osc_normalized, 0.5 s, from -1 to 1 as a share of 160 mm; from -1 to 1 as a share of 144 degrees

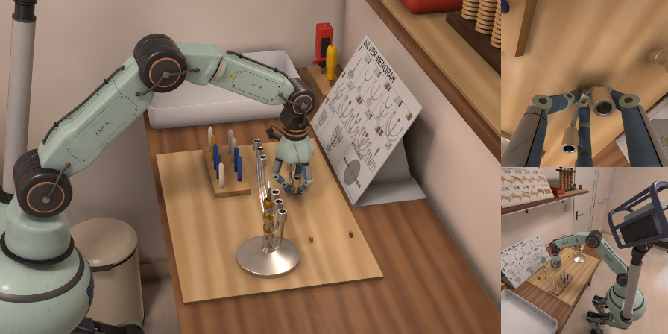R 561 40 28, 0 0 -100, 100 -7 0, 19, tips 0 -15 145, 17 9 145, -16 9 144. Base. Camera 27 -1601 1201, 21 81 -54, 97 -25 0

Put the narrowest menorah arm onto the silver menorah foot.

[-0.021, -0.042, 0.499, 0.000, 0.000, 0.000, 0.94, 0.000, -0.012, 0.012, 0.017, 0.004, 0.012, -0.017, 0.008, 0.013, 0.000, 0.000, 0.000]
